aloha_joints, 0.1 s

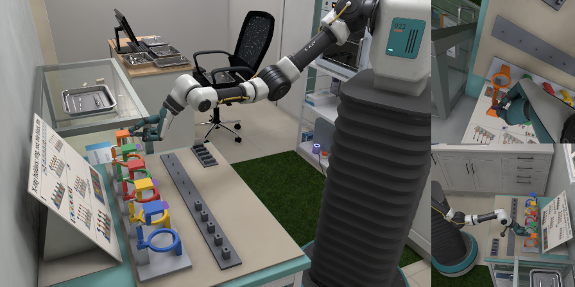R joints 33 31 62 11 -54 -144, 610 -599 171, 75 -65 -14, 1 22 -98, 0, tips 16 38 125, 17 52 126, 7 45 63, -10 43 56, -22 42 51. Torso joints 448. Base. Camera 1257 236 686, -69 -54 -48, -61 79 -1
[0.571, 0.543, 1.076, 0.184, -0.944, -2.507, 0.00, 0.016, 0.038, 0.125, 0.017, 0.052, 0.126, 0.007, 0.045, 0.063, -0.010, 0.043, 0.056, -0.022, 0.042, 0.051, 0.448, 0.000, 0.000, 0.000]

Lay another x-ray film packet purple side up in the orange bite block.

[0.572, 0.542, 1.074, 0.184, -0.943, -2.508, 0.03, 0.016, 0.031, 0.125, 0.016, 0.064, 0.127, 0.007, 0.044, 0.065, -0.010, 0.042, 0.056, -0.022, 0.041, 0.052, 0.448, 0.000, 0.000, 0.000]
